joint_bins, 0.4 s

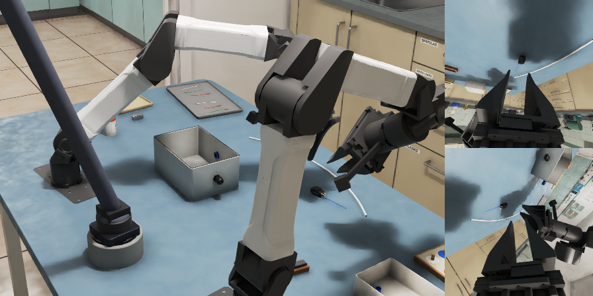R joints -4 8 104 57 36 -21, 372 -195 140, 17 79 -58, -46 59 66, 24. L joints 41 47 50 62 72 -39, 435 -59 78, 6 -46 -89, 99 12 0, 34. Camera -481 -844 694, 59 67 -45, 76 -65 1

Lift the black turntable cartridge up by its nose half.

128 128 128 128 128 128 83 135 157 104 130 144 127 117
